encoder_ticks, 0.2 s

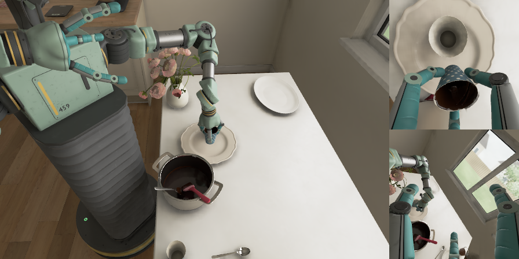R joints 93 24 -34 133 -118 79 -83, 326 57 672, 22 95 -22, 96 -17 21, 142, tips 0 -82 147, 71 41 147, -71 41 147. L joints 75 74 -107 119 -139 80 97, 359 410 98, 5 10 -99, 40 91 11, 45, tips 0 31 146, 26 -14 146, -28 -15 146. Torso joints 429. Camera 784 -181 919, -45 51 -73, 75 67 0
3105,2327,1659,3560,707,2951,1099,142,0,-82,147,71,41,147,-71,41,147,2905,2886,827,3401,463,2959,3147,45,0,31,146,26,-14,146,-28,-15,146,429

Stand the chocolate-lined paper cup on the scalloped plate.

3105,2327,1659,3560,707,2951,1100,142,0,-82,147,71,41,147,-71,41,147,2906,2884,828,3395,467,2958,3143,31,0,28,145,20,-12,144,-22,-13,145,428
